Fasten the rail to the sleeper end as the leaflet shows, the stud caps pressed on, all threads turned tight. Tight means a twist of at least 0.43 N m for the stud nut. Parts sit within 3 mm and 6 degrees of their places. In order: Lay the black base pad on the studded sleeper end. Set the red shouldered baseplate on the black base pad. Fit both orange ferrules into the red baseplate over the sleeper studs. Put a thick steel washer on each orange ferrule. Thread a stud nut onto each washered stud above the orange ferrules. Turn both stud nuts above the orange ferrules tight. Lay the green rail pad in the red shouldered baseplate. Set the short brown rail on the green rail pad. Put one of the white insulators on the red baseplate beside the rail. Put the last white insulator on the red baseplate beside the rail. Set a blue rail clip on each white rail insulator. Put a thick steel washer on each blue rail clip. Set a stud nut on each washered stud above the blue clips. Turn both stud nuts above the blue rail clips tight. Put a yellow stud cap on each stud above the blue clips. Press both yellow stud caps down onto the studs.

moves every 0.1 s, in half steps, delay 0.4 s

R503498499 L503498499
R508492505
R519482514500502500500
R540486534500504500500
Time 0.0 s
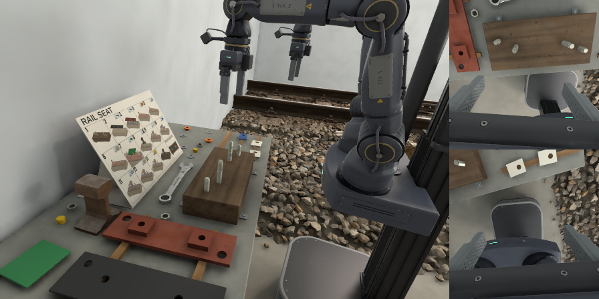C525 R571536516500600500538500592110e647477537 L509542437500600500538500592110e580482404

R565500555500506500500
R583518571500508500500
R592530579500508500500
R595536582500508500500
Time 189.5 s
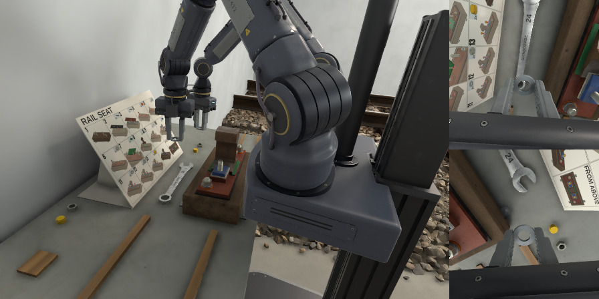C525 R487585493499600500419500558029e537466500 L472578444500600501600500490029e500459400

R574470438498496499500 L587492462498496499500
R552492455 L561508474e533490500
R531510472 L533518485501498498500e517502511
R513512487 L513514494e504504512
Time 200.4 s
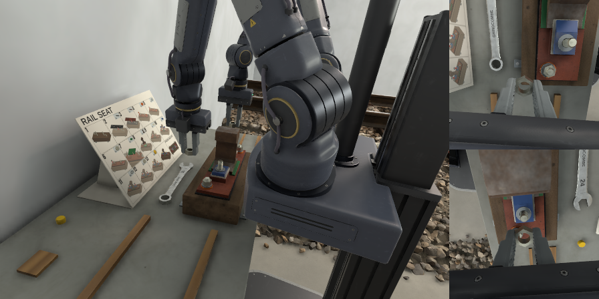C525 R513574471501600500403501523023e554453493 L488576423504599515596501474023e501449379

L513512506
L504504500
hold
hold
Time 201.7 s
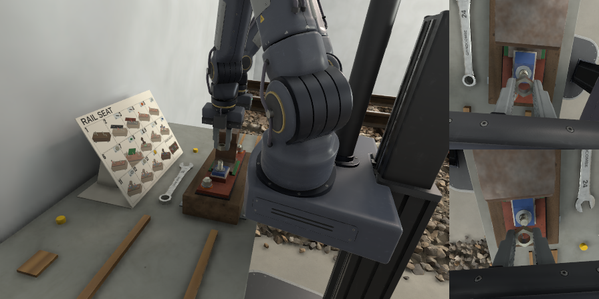C525 R513581471500600500403500522023e547456494 L504581431503599515598500478023e507451392

R501526498 L501524498
R501524498 L501522498
R501518498 L501520498
R502510497
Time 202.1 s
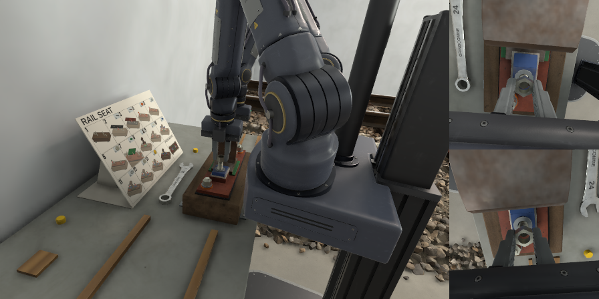C525 R513589471499600500403499522023e539460494 L504589431503599515598500478023e504456399

hold
R501500498 L501500498
hold
R501500498500502500500 L501500498500500500510
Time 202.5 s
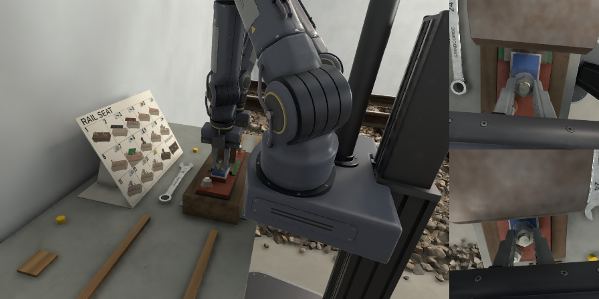C525 R513593471499600500403499522023e534462493 L504593431503599515598500478023e503459403

R501500498500512500500 L501500498500500500509
R500500500500530500500
R500500500500562500500 L501500498492500502500
R501500498500586500510 L501500498483500504500
R501500498500562500509 L503500499479500503500
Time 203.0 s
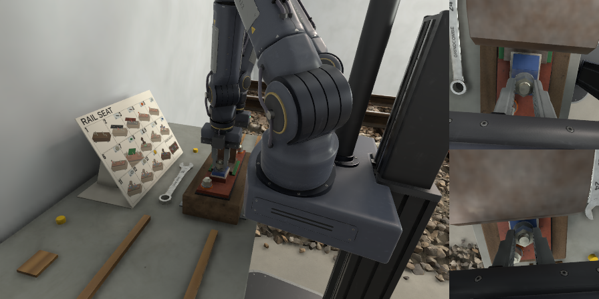C525 R513593471499600500403499526023e534462493 L504593431503599515598500478023e503459403

R503500499500518500500 L501500498481500504500
R503500499500478500500 L500498500488500504500
R501498498500450500500
R501498498500420500500
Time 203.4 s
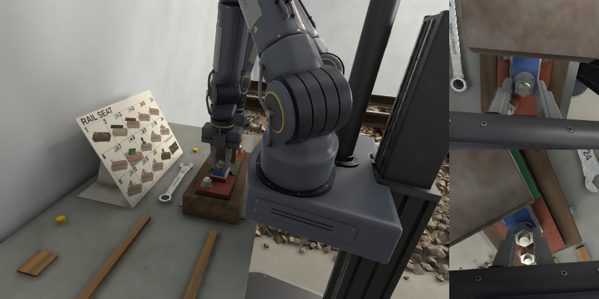C525 R513593471500600500425500566023e532461489 L504593431502600506598500478032e508460406

R501498498500398500500 L502500497500502500468
R501500498502390501500
R501498498502396501468 L501500498500504500500
R501498498500436500500
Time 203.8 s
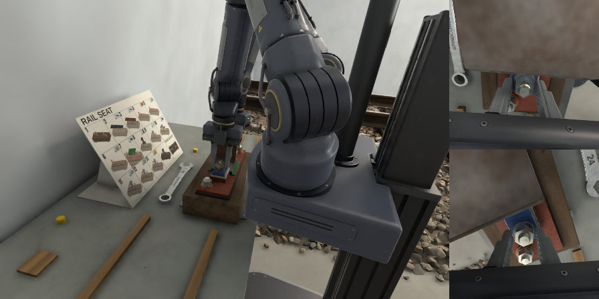C525 R513593471500600500408500538032e533462492 L504593431500600500598500478032e512460409

L501498498500506500500
L501498498500524500500
R501500498502506501500 L501500498501546498500
R502500497500526500500 L501500498500564500500e483502494
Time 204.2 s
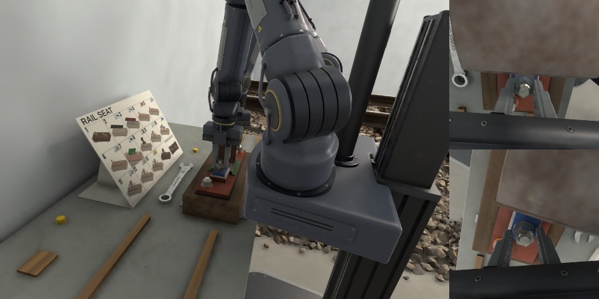C525 R513593471500600500404500472032e535464497 L504593431500600500597500476023e511460409

R502500497500550500500 L501500498500570500510
R502500497500578500500 L501498498500544500509
R502500497500600500500e492494483 L499498497500510500500
R501500498500610500500 L501498498500476500500
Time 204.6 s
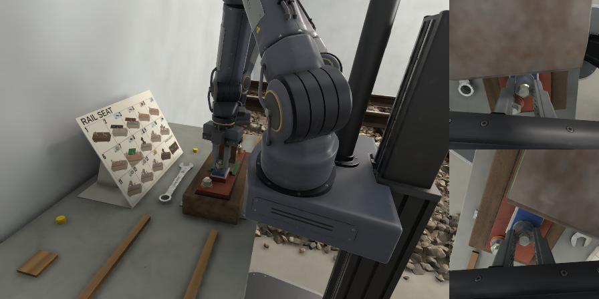C525 R513593471500600500402500478023e535464496 L504593431500600500586500448023e509460408

R501500498498602499510 L501500498500448500500
R499500497500564500509 L501500498500420500500
R499500497500518500500 L501500498500400500500
R501500498500478500500 L501498498500390500500
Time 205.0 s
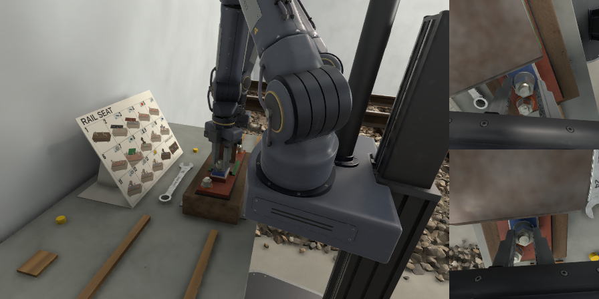C525 R513593471500600500410500543023e534462492 L504593431500600500579500438032e508460407

R503498499500450500500 L501498498500398500468
R502498497500422500500 L501500498500438500500
R501498498500400500500 L501500498
R501500498500390500500
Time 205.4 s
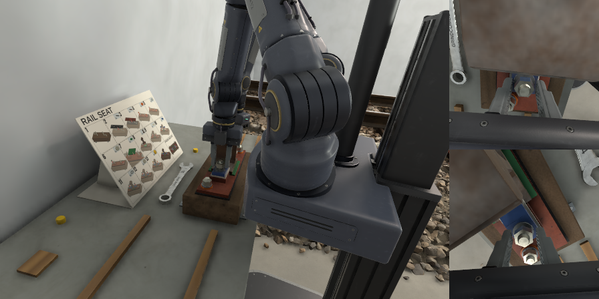C525 R513594471500600500421500561033e533462491 L504593431500600500600500502032e514460409

R501500498502396501468 L501500498502506501500
R501498498502436501500 L501500498502526501500
R501498498 L501500498500552500500
L502500497500580500500
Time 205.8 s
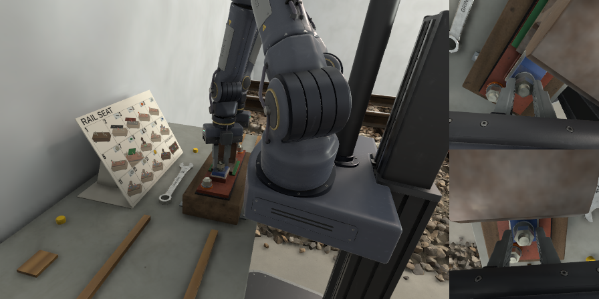C525 R513593471500600500400500499032e535464496 L504593431500600500596500529023e516460410

R501498498500506500500 L502500497500600500500e473502490
R501498498500524500500 L501500498500608500500
R501498498500550500500 L501500498500602500510
R501498498500578500500 L501500498500564500509
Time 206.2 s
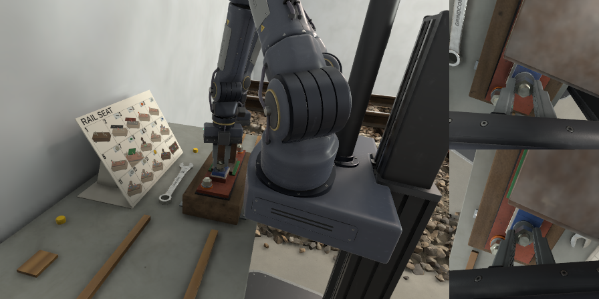C525 R513594471500600500404500471023e535464497 L504593431500600500600500494023e513460409

R501498498500600500500 L501500498500518500500
R501498498499608502500 L501500498500476500500
R501498498499604502510 L501500498500448500500
R501498498500564500509 L501500498500420500500
